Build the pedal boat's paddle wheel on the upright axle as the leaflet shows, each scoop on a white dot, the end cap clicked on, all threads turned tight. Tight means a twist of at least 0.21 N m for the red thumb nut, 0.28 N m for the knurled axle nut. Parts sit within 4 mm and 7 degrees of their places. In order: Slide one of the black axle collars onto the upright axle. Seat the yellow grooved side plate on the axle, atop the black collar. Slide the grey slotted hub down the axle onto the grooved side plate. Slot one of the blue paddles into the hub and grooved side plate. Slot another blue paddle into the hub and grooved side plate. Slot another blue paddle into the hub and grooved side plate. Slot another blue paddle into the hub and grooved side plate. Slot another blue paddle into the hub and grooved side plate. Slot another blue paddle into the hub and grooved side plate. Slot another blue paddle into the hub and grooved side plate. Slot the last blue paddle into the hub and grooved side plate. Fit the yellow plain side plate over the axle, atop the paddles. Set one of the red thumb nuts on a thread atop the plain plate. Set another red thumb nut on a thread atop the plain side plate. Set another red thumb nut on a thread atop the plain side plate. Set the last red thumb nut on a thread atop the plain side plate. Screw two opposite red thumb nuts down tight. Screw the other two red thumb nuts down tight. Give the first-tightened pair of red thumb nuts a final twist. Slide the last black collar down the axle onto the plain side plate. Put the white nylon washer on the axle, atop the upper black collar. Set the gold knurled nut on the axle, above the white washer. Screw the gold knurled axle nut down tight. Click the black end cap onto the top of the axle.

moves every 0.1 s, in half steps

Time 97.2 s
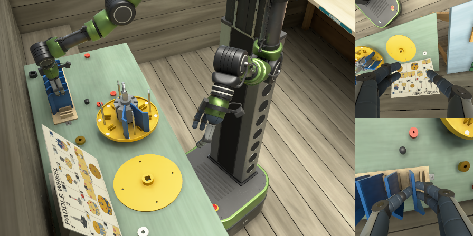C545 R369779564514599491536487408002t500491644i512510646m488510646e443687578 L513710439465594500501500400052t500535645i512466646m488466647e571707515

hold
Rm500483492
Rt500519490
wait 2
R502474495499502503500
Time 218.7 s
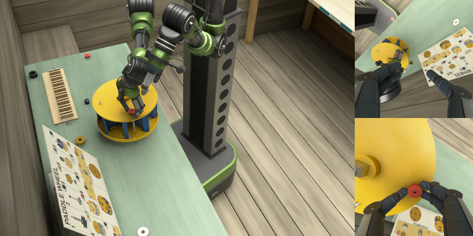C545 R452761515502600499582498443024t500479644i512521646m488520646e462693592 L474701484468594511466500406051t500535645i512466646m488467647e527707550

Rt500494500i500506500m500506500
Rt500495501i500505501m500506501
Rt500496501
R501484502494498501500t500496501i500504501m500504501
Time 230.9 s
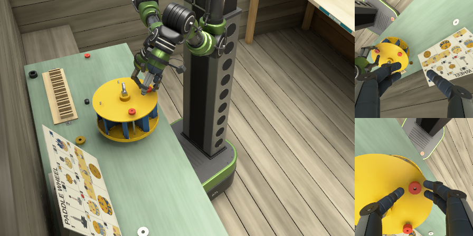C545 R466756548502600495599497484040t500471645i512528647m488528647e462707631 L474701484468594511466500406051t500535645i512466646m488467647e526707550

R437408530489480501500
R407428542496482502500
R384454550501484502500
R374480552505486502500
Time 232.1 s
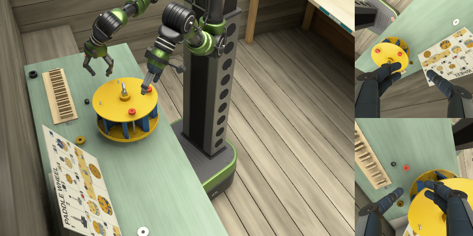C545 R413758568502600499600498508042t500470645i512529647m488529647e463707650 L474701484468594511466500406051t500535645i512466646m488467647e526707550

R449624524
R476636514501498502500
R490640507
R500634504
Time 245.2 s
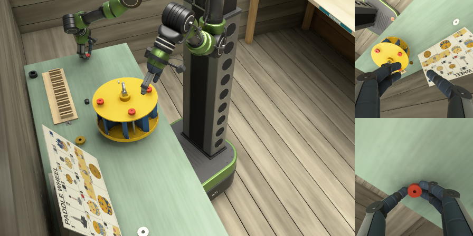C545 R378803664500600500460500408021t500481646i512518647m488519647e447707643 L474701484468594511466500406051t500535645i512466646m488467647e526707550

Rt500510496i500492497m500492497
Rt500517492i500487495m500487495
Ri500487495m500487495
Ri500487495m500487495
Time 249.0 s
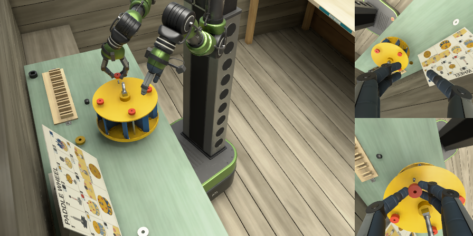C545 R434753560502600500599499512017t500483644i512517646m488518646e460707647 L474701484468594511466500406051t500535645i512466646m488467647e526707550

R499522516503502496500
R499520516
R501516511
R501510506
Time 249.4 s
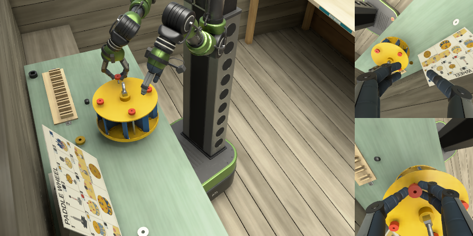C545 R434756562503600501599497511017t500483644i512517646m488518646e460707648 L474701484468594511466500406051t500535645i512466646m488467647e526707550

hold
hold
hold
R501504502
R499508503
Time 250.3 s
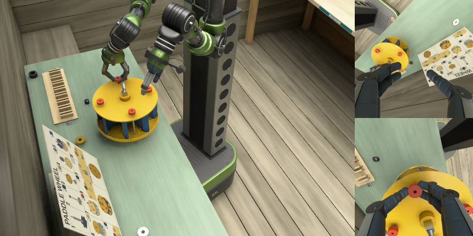C545 R434759562503600501599497511017t500483644i512517646m488518646e460707649 L474701484468594511466500406051t500535645i512466646m488467647e526707550

hold
hold
R501504502
R501508502500506500500t500515494i500485494
R501508502500536500500
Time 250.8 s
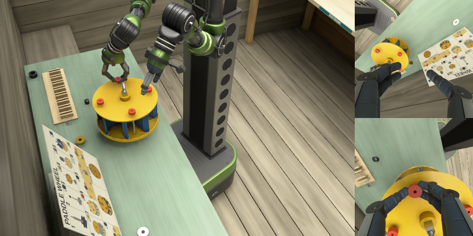C545 R434760562503600501599497510017t500483644i512517646m488518646e460707649 L474701484468594511466500406051t500535645i512466646m488467647e526707550

R502504504500572500500
R502502504500598500500
R500500504500604500500t500512496i500489496m500489496
R500498504502576499500t500504499i500496499m500496499
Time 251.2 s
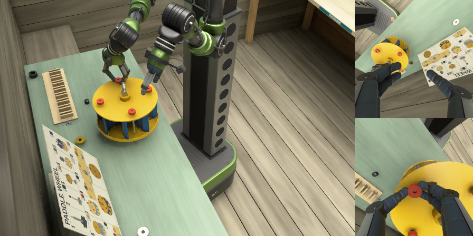C545 R434760562504600499596496472017t500483644i512517646m488518646e459708642 L474701484468594511466500406051t500535645i512466646m488467647e526707550

R500496504502542499500t500499500i500501500m500501500
R501496502502516499500t500498500i500502500m500502500
Rt500497500i500503500m500503500
Rt500496500i500504500m500504500
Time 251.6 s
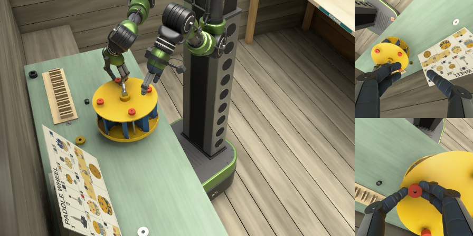C545 R434760562504600499585497448022t500480645i512519647m488520647e459707639 L474701484468594511466500406051t500535645i512466646m488467647e526707550

Rt500493501i500509500m500507500
Ri500507500
hold
R500490504496498502500t500497500i500502500m500502500 L494498505504496505500t500495500i500505500m500505499
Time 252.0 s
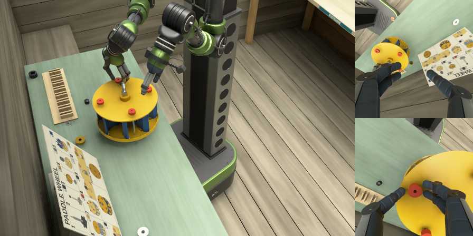C545 R434760562504600499585497448036t500474646i512527647m488527647e459707639 L474701484468594511466500406051t500535645i512466646m488467647e526707550

R500454504486492504500 L469496514517478518500m500505499
R501422506474494506500t500498500 L439494524534458535500m500505500
R503418507458518500500 L414490529549440548500t500497500m500502500
R502440510447548490500 L401484529559432556500t500492498i500506499m500506499
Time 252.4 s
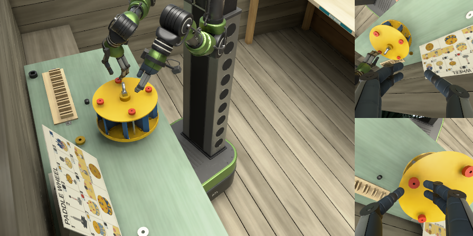C545 R434751562502599487586492449039t500471646i512527647m488528647e460707645 L465700486451586518484511402042t500530645i512471646m488472646e527707551

R502470510442576481500 L401476520563426559500t500498500i500502500m500502500
R502492508446590475500 L403474510567424557500t500494499i500506499m500505499
R503502505451598472500 L412472497568422556500t500503501i500498501m500498501
R504506503459602469500 L422474488570422555500
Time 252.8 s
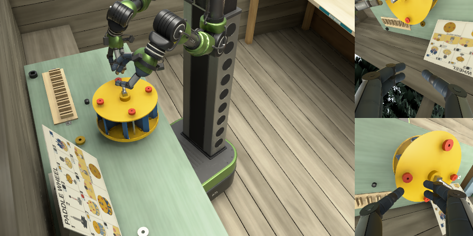C545 R434747562500590456552463423039t500471646i512528647m488528647e462707656 L448696489420557516515546412033t500525644i512475646m488475646e527707553

R504506503465604468500 L433476479571420553500t500504501
R504506503470604465500 L443480474570420551500
R504506503477604465500 L455486466572420550500m500499500
R504506503482606462500 L467494463573420547500
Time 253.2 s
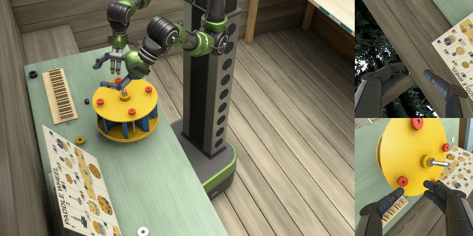C545 R434748562486582444494443418039t500471646i512528647m488528647e464706661 L437692484404528492528582449039t500529645i512472647m488473647e529707556

R503506501488606459500 L479504459575420547500
R503508501493606457500 L489514459576420544500
R502506499499604456500 L499528461577420541500
R502506499507604453500 L508538465576420539500
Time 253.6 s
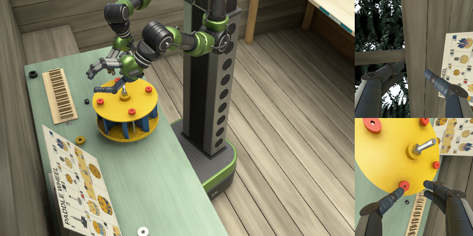C545 R434749562473584453437448443039t500471646i512528647m488528647e465706659 L434693476411514458516599500039t500529645i512472647m488472647e531708558

R502504499513602452500 L517550470577420537500
R502504499516600450500 L523560478578420534500
R502504499523598450500 L530570488580420533500
R499506498526594448500 L533578500579420531500
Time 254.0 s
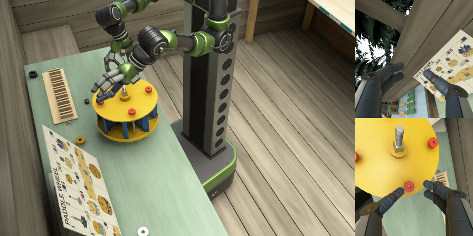C545 R434751562477594476404473487039t500471646i512528647m488528647e463707652 L438702471434524429485589543039t500529645i512472647m488472647e532707560

R499514498531588448500 L537586513581418531500
R499520498529574453500 L539592526580418529500
R500516500520550468500 L539596541581418526500
L539598555582418523500
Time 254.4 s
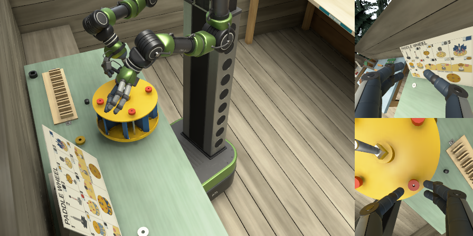C545 R434754562498600498404498529039t500471646i512528647m488528647e460708643 L444718473464550421446558561039t500529645i512472647m488472647e535707562

R501502502 L536598572581418522500
L533596584582418519500
L527590595582418519500
L521586605583418516500
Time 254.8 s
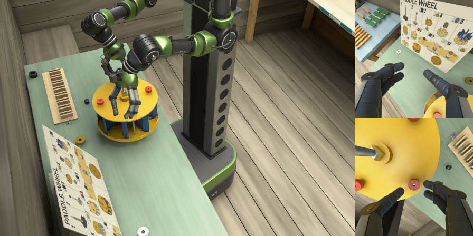C545 R434754562500600500405500532039t500471646i512528647m488528647e460708643 L450735486489580441415523547039t500529645i512472647m488472647e537707563

L514578615582418514500
L508572620581418513500
L503566618576424511500
L498560605566434509500
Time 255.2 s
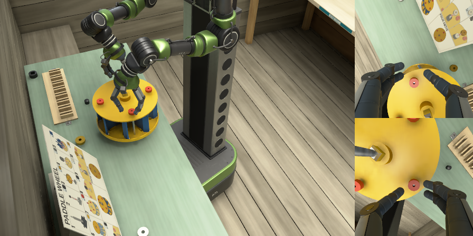C545 R434754562500600499405500532039t500471646i512528647m488528647e460708643 L452748506500598481400502508039t500529645i512472647m488472647e539707564

L498540572545456506500
hold
hold
L502500504
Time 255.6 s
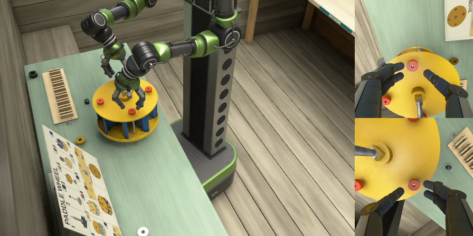C545 R434754562500600499405500532039t500471646i512528647m488528647e460708643 L451753515500600500401500489039t500529645i512472647m488472647e541707565

hold
hold
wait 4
R503510501500486500500t500501500i500499500m500499500 L502506499500490500500t500499500i500501500m500501500
R503522501502470499500t500505499i500496499m500496499 L504516498500480500500t500496499i500504499m500504499
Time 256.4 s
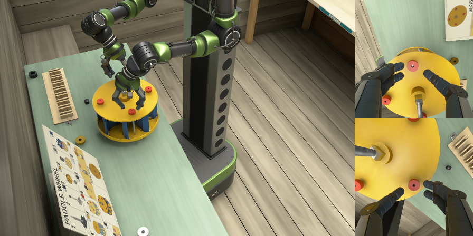C545 R434754562500600499405500532039t500471646i512528647m488528647e459708643 L452753515500600500401500489039t500529645i512472647m488472647e541707565

R502532499502460499500t500501500i500499500m500499500 L504524498500474500500t500499500i500501500m500501500
R502532499502458499500t500504499i500497499m500497499 L504526498500472500500t500497499i500503499m500503499
R502524499500470500500t500502500i500497500m500497500 L504526498500470500500t500501500i500500501m500500501
R503512501500490500500t500504500i500490500m500495500 L505524497500470500500t500497500i500504500m500503500
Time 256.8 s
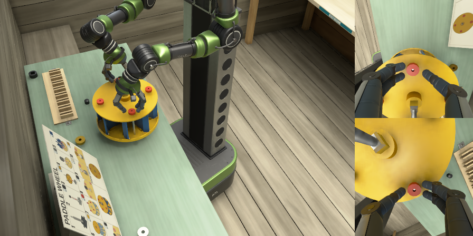C545 R434759561500600500400500509032t500475645i512524646m488524646e458707639 L452758515500600500404500473034t500526645i512475646m488475646e542707565

R501506502500540500500t500504501i500496501 L504516500t500494501m500506501
R501502502500588500500t500504500i500496500m500496500 L504508503500496500500t500496499i500504499m500503499
R501502502500618500500t500504500i500497500m500495500 L502502504500536500500t500499500i500503500m500503500
R501498502498628501500t500504500 L504502503499580498500t500496500i500505500m500505500
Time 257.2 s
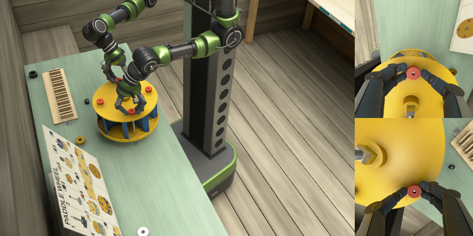C545 R434760561500600501410500544023t500479645i512519647m488520646e460707644 L452760515500600501405500469026t500522645i512478646m488479646e542706565

R501498502498632501500t500505499i500496499m500497499 L503502501498616501500t500497501
R501498502498636501500t500511496i500493497m500494497 L500500500499636503500t500501500i500505500m500504500
R500498500498638501500t500515494i500489496m500490496 L498500501501640502500t500495498i500503499m500503499
R501498502498634501500t500514494i500490496m500492497 L499498503501638502500t500488495i500507497m500507497
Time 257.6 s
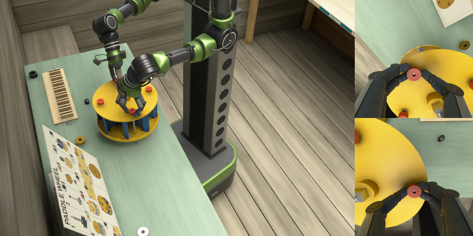C545 R434761561500600502465498594018t500481645i512517646m488517646e465707655 L453761515501600500407501538022t500522645i512483646m488482647e536707562

R502496499496602502500t500507498i500495499m500496499 L501496502501636502500t500483493i500510495m500510495
R503494501496538502500t500500501i500499500m500500501 L501496502501638502500t500484494i500509496m500510496
R503494501496470502500t500498500i500502500m500502500 L501496502503612501500t500492497i500504498m500506498
R504496503498412501500t500497500i500503500m500503500 L501494502502548499500t500500501i500500501m500501500
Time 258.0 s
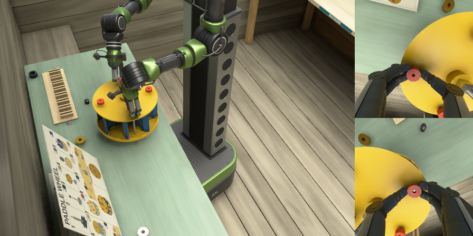C545 R434760561501600501499499600021t500480646i512518647m488518646e466706659 L452761515500600499459500591020t500520644i512484645m488483646e526707554

R503496501498380501500t500496500i500504500m500504500 L502494499502474499500t500502501i500498501m500499501
R504496500498362501500t500495500i500506500m500505500 L502494499500412500500t500503500i500497500m500497500
R504496498497356499500t500496500 L503494501500376500500t500504500i500496500m500496500
R502498499499354498500m500503500 L503496501500358500500i500496500
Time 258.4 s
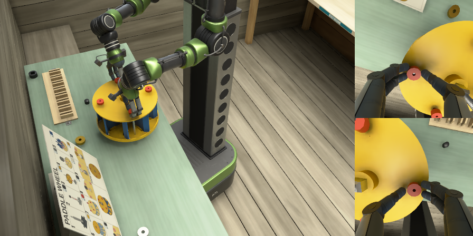C545 R435760562499600500433499574031t500474646i512523647m488523646e464707651 L453760515501600500433501575026t500524645i512481646m488480646e530707557

R500500500501366497500t500505500i500495500m500496500 L501498502500354500500t500501500i500495500m500496500
R501500502501388497500t500505500i500495500m500496500 L500500500498354501500i500496500m500497500
R501500502501428497500t500505500i500495500 L498500501499364503500t500496500i500503501m500505500
R501500502502482499500t500505500i500495500m500496500 L498498501497384504500i500503501m500505500
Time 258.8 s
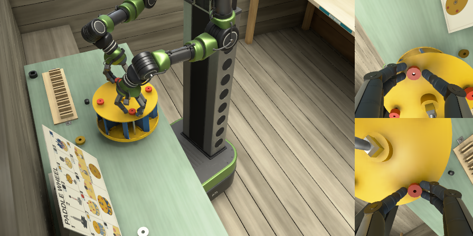C545 R435760561500600499401500517025t500478646i512520647m488520646e458707641 L453760514502600501400502502030t500524645i512478646m488477647e539707564

R501500502502538499500i500500499m500496501 L498498501497422504500t500496500i500504500m500505500
R501500502501588502500t500502499i500498499m500499500 L499498503497480504500t500496500i500505500m500504500
R501500502500620500500t500507497i500494498m500496498 L501500502498538501500t500496500i500504500m500501500
R501500502500634500500t500511496i500490497m500493497 L501500502498588501500t500496499i500503499m500504499
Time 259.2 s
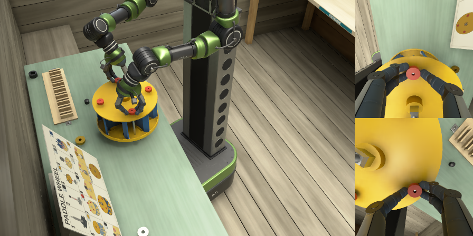C545 R434760561500600501413499550021t500481645i512520646m488518646e461707645 L452760515500600500403500478022t500521646i512482647m488482647e542707565

R500500500500640500500t500513495i500488497m500491497 L501500502500620500500t500490496i500507497m500508497
R500498500498642501500t500515494i500487496m500490497 L500500500501638502500t500487494i500509496m500511496
R500498500496638502500 L500498500501646502500t500487495
R501498502496616502500m500492497 L500498500502648504500t500486494i500509497m500511496
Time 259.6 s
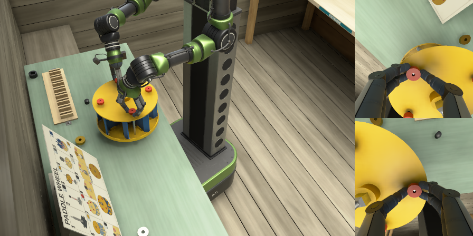C545 R434761561501600502475498597018t500481645i512518646m488516646e465706656 L453761515501600500412501547018t500519644i512484645m488483646e534707561

R501498502496588502500 L501496502501642502500t500485494m500511496
R501498502496552502500i500489496 L501496502503622501500
R501498502 L503496501503592501500
Rt500514494m500493497 L503496501502556499500
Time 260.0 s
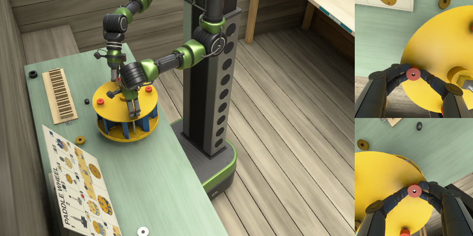C545 R434761561501600500514500599019t500481645i512518646m488516646e466706660 L452761515500600500465500594018t500519644i512485646m488483646e525707554

Rt500509497i500492498m500496499
R503498501500502500500t500511496i500491497m500495498
Rt500510496
Ri500491497
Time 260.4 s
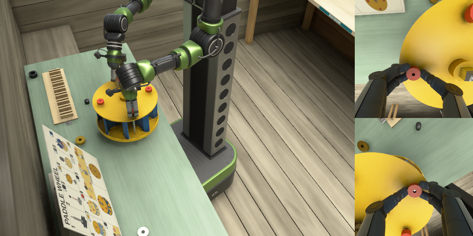C545 R434760561500600500515500599019t500481645i512519646m488517646e466706660 L453761515500600500476500597018t500519644i512485646m488483646e524707552

R501498502t500509497i500492497m500495498 Lt500487495i500508497
R501496502501484502500t500504499i500496499m500498499 L502496499500484500500t500494498i500503499m500505499
R501496502501460502500t500499500i500501500m500501500 L502496499500460500500t500501500i500499500m500499500
R504496503500424500500t500498500i500502500m500502500 L502494499500422500500t500502500i500498500m500498500
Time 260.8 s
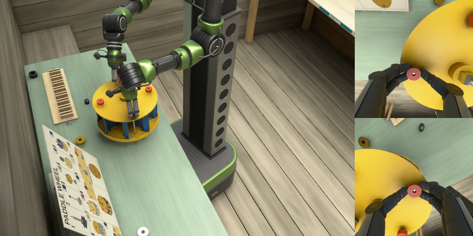C545 R434760561500600500507500600021t500480645i512519647m488517646e466706659 L452761515501600500469500595020t500520645i512484646m488483646e524707553

R504496503500392500500t500498500i500503500m500503500 L502494499500390500500t500502500i500497500m500497500
R504496503499370498500t500497500i500504500m500504500 L501496502500366500500t500503500i500496500m500496500
R503496501497360499500t500496500i500504500m500505500 L501498502498356501500i500496500
R502498499497358499500t500496500i500503500m500504501 L501500502499354503500
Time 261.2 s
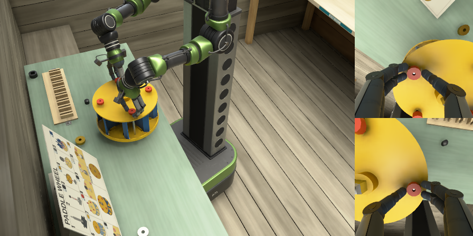C545 R435760562499600501436499577030t500476645i512524647m488522646e465707653 L453760514502600500410502544028t500524645i512480646m488479646e533707560

R500500500499358498500t500500501i500499500m500501501 L501500502499356503500t500501501i500499501m500500501
R500500500499372498500t500504500i500495500m500497501 L501500502499370503500t500496501i500503501m500504501
R500498500501394497500t500505500m500495500 L498498501497394504500m500505500
R503498501502442499500t500506500i500495500m500495500 L498498501497442504500t500495500i500505500m500505500
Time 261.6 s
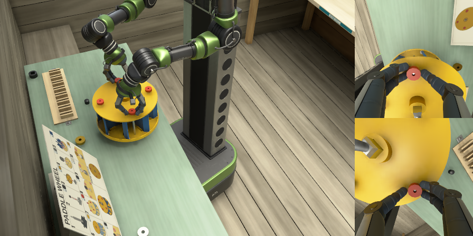C545 R434760561500600499402500518024t500479646i512520647m488520647e459708642 L453760514501600501403501475023t500521646i512481647m488480647e541707565

R503500501502498499500t500503500i500498500m500498500 L499500503497498504500t500499499i500501499m500502499
R501502502502554499500t500505498i500496499m500496499 L502500504498554501500t500495498i500503499m500506498
R501502502500596500500t500510496i500491497m500491497 L502500504500598500500t500492497i500506498m500509497
R501502502500624500500t500515494i500488496m500488496 L501500502500626500500t500489496i500507498m500509497
